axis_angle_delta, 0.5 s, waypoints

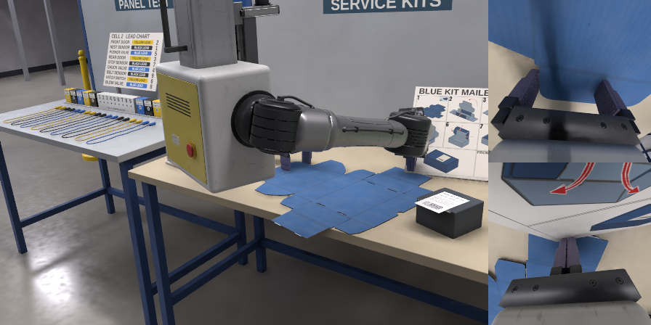R 684 -19 837, 21 13 -97, 52 -85 0, 0. L 431 281 818, -5 -1 -100, -98 -19 5, 94. Base. Camera -487 -1092 1416, 43 84 -33, 88 -48 -7

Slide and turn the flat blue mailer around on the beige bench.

right position: 1.1 1.1 -0.1; rotation: 0.48 -0.85 -0.19 1.7; gripper: 0.5
left position: -1.1 -0.1 -0.1; rotation: 0.04 0.71 0.70 2.4
base: 0.0 0.0 0.0
